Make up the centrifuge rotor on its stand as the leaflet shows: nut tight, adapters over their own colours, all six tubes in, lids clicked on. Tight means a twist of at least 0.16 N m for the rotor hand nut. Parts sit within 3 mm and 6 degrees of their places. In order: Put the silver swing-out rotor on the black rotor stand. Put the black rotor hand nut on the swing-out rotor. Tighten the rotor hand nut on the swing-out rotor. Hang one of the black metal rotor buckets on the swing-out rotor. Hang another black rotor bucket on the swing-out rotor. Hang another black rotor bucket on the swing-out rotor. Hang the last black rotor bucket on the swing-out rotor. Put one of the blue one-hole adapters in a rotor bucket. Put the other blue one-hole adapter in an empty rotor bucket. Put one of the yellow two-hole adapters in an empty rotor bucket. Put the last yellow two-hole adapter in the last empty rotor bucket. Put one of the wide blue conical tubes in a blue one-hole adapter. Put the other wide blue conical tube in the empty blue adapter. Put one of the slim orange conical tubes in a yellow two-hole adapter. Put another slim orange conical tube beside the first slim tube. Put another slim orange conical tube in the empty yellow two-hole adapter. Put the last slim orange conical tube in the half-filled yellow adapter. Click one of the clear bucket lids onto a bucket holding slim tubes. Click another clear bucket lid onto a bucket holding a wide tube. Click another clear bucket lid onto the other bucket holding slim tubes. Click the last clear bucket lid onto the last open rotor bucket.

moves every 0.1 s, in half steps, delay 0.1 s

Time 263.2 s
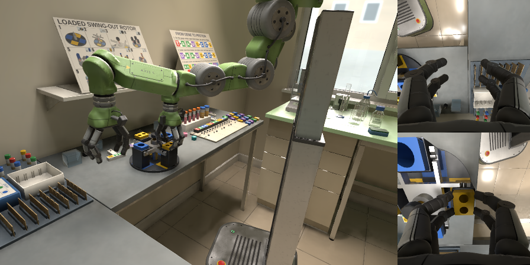C520 R476603487501600500583500444032t519476645i518525645m482524646r482476645e541531529 L438583419501600500438500421063t518539646i518460646m482460647r482539646e509526448

hold
hold
hold
hold
hold
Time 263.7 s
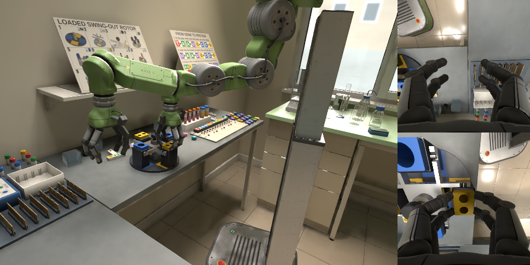C520 R476603487501600500583500444032t519476645i518525645m482524646r482476645e541531529 L438583419501600500438500421063t518539646i518460646m482460647r482539646e509526448

hold
hold
hold
hold
hold
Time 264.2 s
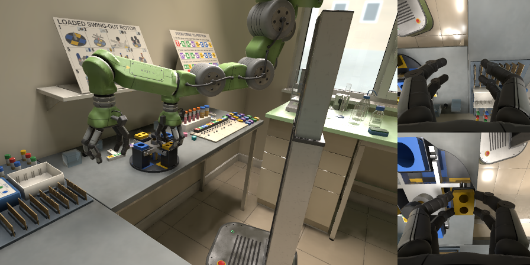C520 R476603487501600500583500444032t519476645i518525645m482524646r482476645e541531529 L438583419501600500438500421063t518539646i518460646m482460647r482539646e509526448

hold
hold
hold
hold
hold
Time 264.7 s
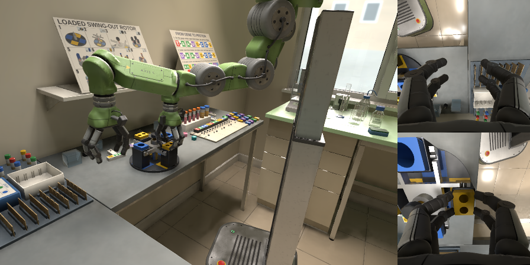C520 R476603487501600500583500444032t519476645i518525645m482524646r482476645e541531529 L438583419501600500438500421063t518539646i518460646m482460647r482539646e509526448

hold
hold
hold
hold
hold
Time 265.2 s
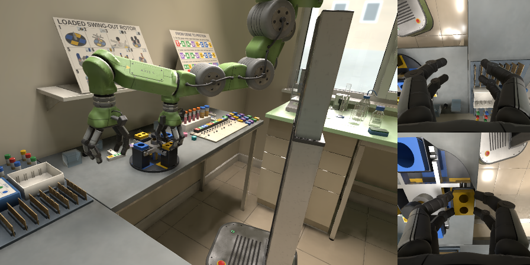C520 R476603487501600500583500444032t519476645i518525645m482524646r482476645e541531529 L438583419501600500438500421063t518539646i518460646m482460647r482539646e509526448

hold
hold
hold
hold
hold
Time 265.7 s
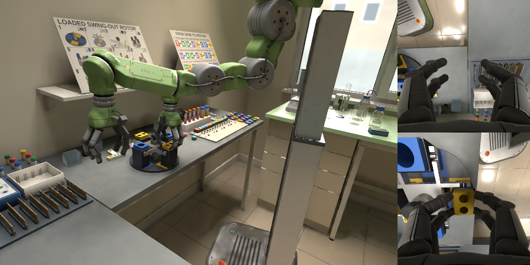C520 R476603487501600500583500444032t519476645i518525645m482524646r482476645e541531529 L438583419501600500438500421063t518539646i518460646m482460647r482539646e509526448

hold
hold
hold
hold
hold
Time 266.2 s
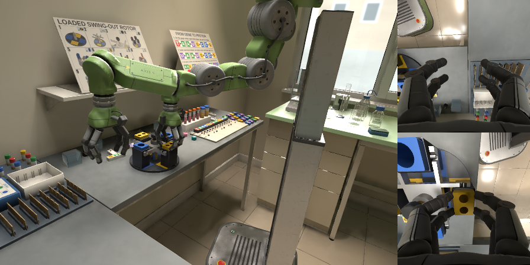C520 R476603487501600500583500444032t519476645i518525645m482524646r482476645e541531529 L438583419501600500438500421063t518539646i518460646m482460647r482539646e509526448

hold
hold
hold
hold
hold
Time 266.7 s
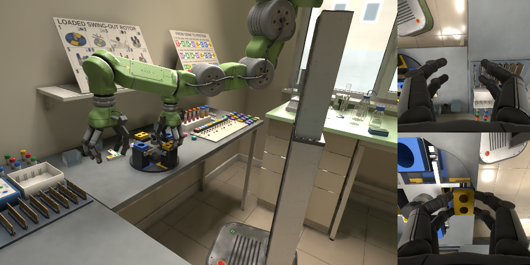C520 R476603487501600500583500444032t519476645i518525645m482524646r482476645e541531529 L438583419501600500438500421063t518539646i518460646m482460647r482539646e509526448

hold
hold
hold
hold
Rt500515495i501479493m501479493r501522492
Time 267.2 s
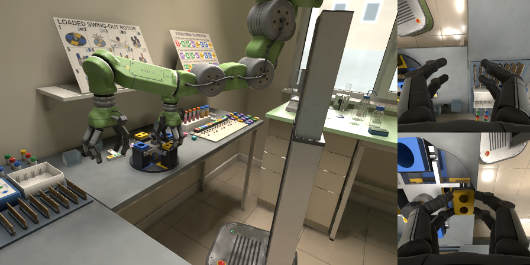C520 R476603487501600500583500444032t519476645i518525645m482524646r482476645e541531529 L438583419501600500438500421063t518539646i518460646m482460647r482539646e509526448

Rt500504499i500493499m500494499r500507499
Rt500499500i500501500m500501500r500499500
Rt500499500i500501500m500501500
Rt500498500i500501500m500501500r500498500
Rt500498500i500502500m500502500r500498500
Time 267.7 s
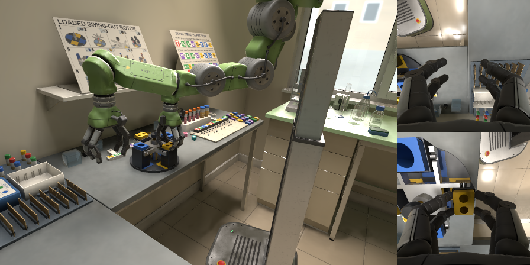C520 R476603487501600500583500444037t519474646i518527646m482527646r482473646e541531529 L438583419501600500438500421063t518539646i518460646m482460647r482539646e509526448

Rt500497500i500503500m500503500r500497500
hold
Rt500498500i500503500m500503500r500497500
Rt500498501r500498501
Rt500498501m500502500r500498501
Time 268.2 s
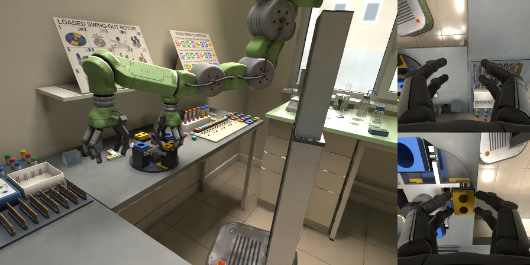C520 R476603487501600500583500444044t519470646i518531646m482530646r482470646e541531529 L438583419501600500438500421063t518539646i518460646m482460647r482539646e509526448

Ri500501500
Rt500499500
hold
R502494501
R504482501
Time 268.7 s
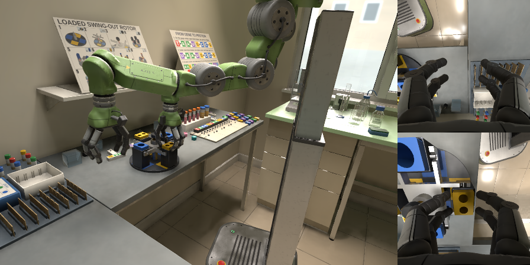C520 R476602487501600500583500444047t519468646i518531646m482531646r482468647e541531529 L438583419501600500438500421063t518539646i518460646m482460647r482539646e509526448

R505468504500502500500
R506456511501512498500
R513452527503524497500
R524462559506536496500e519504529
R535480587507548494500e528518543
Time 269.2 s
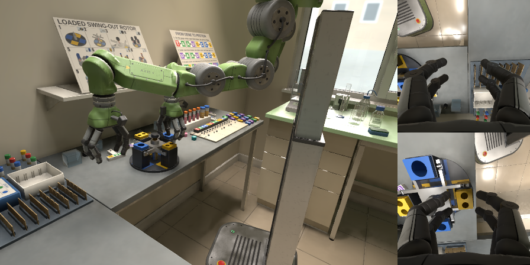C520 R478592494502600502573500431047t519468646i518531646m482531646r482468647e544530533 L438583419501600500438500421063t518539646i518460646m482460647r482539646e509526448

R540490601508558490500
R542496607507564488500
R539498608507566488500
R538496605505568487500
R538496601504570484500
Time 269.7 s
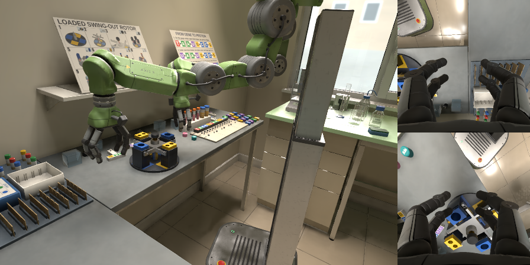C520 R489590521513599502523499403047t519468646i518531646m482531646r482468647e553532547 L438583419501600500438500421063t518539646i518460646m482460647r482539646e509526448

R539498597502570484500
R538498594501568486500
R536498594499568487500
R533498590497566486500
R535496587496564488500
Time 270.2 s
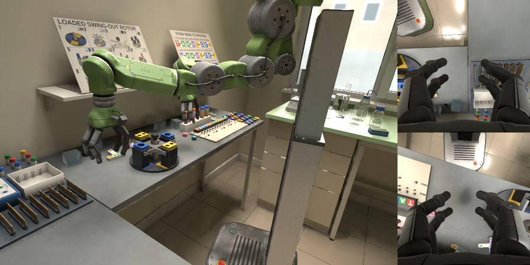C520 R498590546523597489460499408047t519468646i518531646m482531646r482468647e561528558 L438583419501600500438500421063t518539646i518460646m482460647r482539646e509526448

R534496584494564489500e526498532
R534498584494564489500e527508530
R533498581493562491500e526510527
R533498581492560493500e527510525
R535496580490560492500e525508523
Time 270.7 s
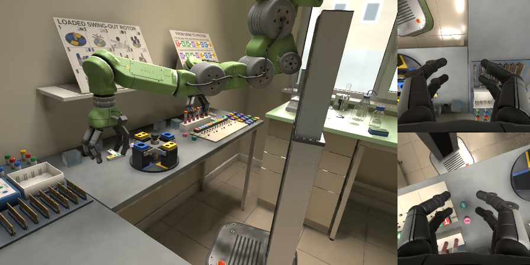C520 R507589567519593469415499447047t519468646i518531646m482531646r482468647e569529566 L438583419501600500438500421063t518539646i518460646m482460647r482539646e509526448

R534496578490560494500e524504520
R533498580491558496500e526510517 Le498496499
R534498578491556496500e522508515
R534498578490558498500e522502515
R532496577491556501500e521508512 Le500496500
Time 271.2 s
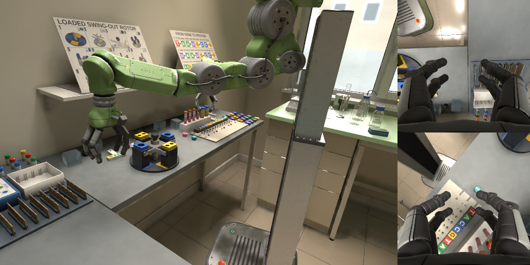C520 R515588588500588453400500500047t519468646i518531646m482531646r482468647e576530570 L438582419500600500438500421063t518539646i518460646m482460647r482539646e509525448

R535498576491554501500e519514512 Le500496500
R535498576491554501500e516508513
R534498578490554503500e516502513
R533496580492554503500e514504514 Le498498499
R530496583492554503500
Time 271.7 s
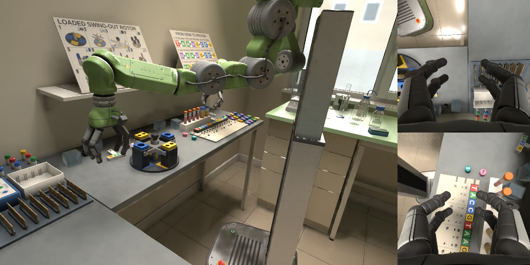C520 R523587609473583452413500549047t519468646i518531646m482531646r482468647e581532574 L438583419500600500438500421063t518539646i518460646m482460647r482539646e509525448

R523496584493552506500
R511498588493550506500
R494498588495550507500
R472500577497546507500
R460500559498538506500
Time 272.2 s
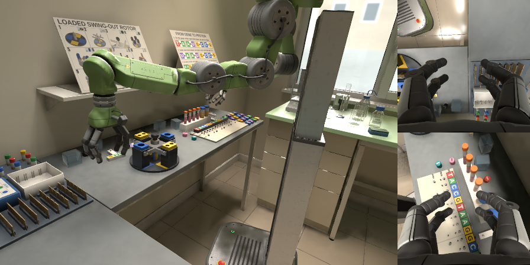C520 R522587632448578465444500583047t519468646i518531646m482531646r482468647e582534582 L438582420500600500438500421063t518539646i518460646m482460647r482539646e509525448

R463498539499526504500
R473498520501516503500
hold
R498500499
hold
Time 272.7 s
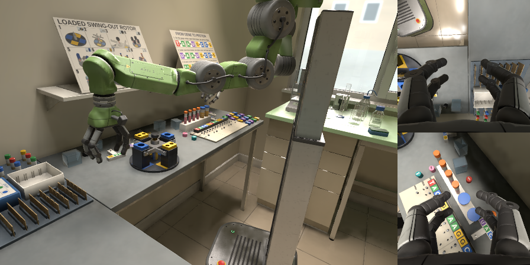C520 R516587638443577472456500590047t519468646i518531646m482531646r482468647e581535584 L438582419500600500438500421063t518539646i518460646m482460647r482539646e509525448

hold
hold
hold
hold
R501498498
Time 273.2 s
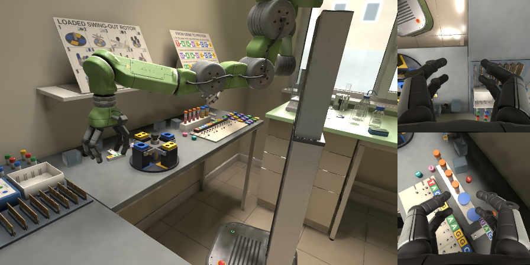C520 R516587638443577472456500590047t519468646i518531646m482531646r482468647e581535584 L438582420501600500438500421063t518539646i518460646m482460647r482539646e509525448

R500500496
R501500498
hold
hold
R501500498
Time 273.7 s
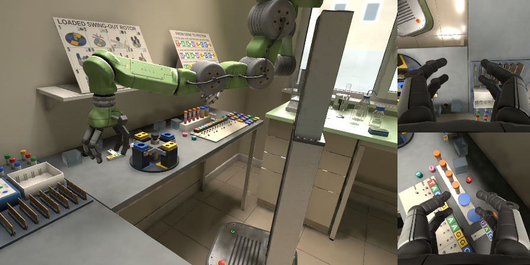C520 R516587637443577472456500590047t519468646i518531646m482531646r482468647e581535583 L438582419500600500438500421063t518539646i518460646m482460647r482539646e509525448

R495508496
R486520492499500502500
R475532488e497504501 Le498508499
R471540486
R477534489
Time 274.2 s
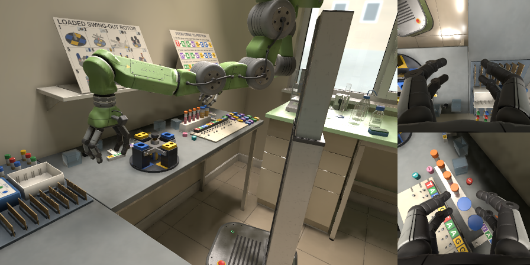C520 R511593635442577472456500590047t519468646i518531646m482531646r482468647e579536583 L438583420500600500438500421063t518539646i518460646m482460647r482539646e509526448

R486522492
R495508496
hold
hold
hold
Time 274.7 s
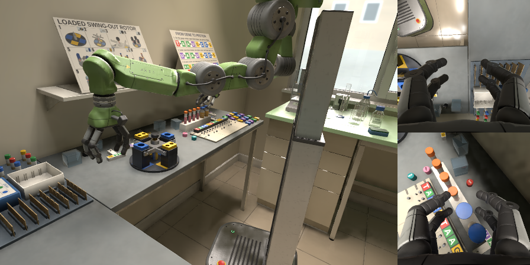C520 R508596634442577472456500590047t519468646i518531646m482531646r482468647e579537583 L438582419500600500438500421063t518539646i518460646m482460647r482539646e509526448

hold
hold
hold
hold
hold
